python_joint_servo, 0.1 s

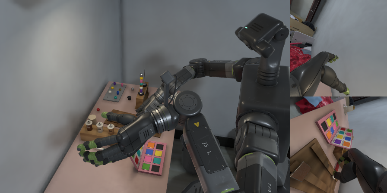R joints 73 30 -74 114 44 -54 -22, 507 30 58, 65 3 -76, -5 100 0, 14, tips 15 27 124, 15 67 125, 7 44 65, -10 41 58, -22 41 52. L joints 14 94 32 133 40 -97 150, 445 468 417, 96 8 -25, 8 -100 0, 96, tips 15 12 123, 21 -106 124, 4 -106 125, -13 -107 122, -28 -104 102. Torso joints 183. Base. Camera 205 805 824, 27 -75 -60, -93 -36 3
right.servo_j([1.269, 0.524, -1.292, 1.991, 0.760, -0.947, -0.378])
right.gripper.move(0.014)
right.move_thumb(0.015, 0.027, 0.124)
right.move_index(0.015, 0.067, 0.125)
right.move_middle(0.007, 0.044, 0.065)
right.move_ring(-0.010, 0.041, 0.058)
right.move_little(-0.022, 0.041, 0.052)
left.servo_j([0.237, 1.647, 0.554, 2.327, 0.690, -1.692, 2.621])
left.gripper.move(0.096)
left.move_thumb(0.015, 0.012, 0.123)
left.move_index(0.021, -0.106, 0.124)
left.move_middle(0.004, -0.106, 0.125)
left.move_ring(-0.013, -0.107, 0.122)
left.move_little(-0.028, -0.104, 0.102)
torso.move(0.183)
base.move(0.000, 0.000, 0.000)

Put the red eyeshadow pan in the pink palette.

right.servo_j([1.243, 0.482, -1.326, 2.147, 0.647, -1.063, -0.245])
right.gripper.move(0.000)
right.move_thumb(0.016, 0.036, 0.122)
right.move_index(0.016, 0.057, 0.123)
right.move_middle(0.007, 0.045, 0.063)
right.move_ring(-0.010, 0.041, 0.057)
right.move_little(-0.021, 0.041, 0.052)
left.servo_j([0.239, 1.648, 0.555, 2.326, 0.691, -1.692, 2.619])
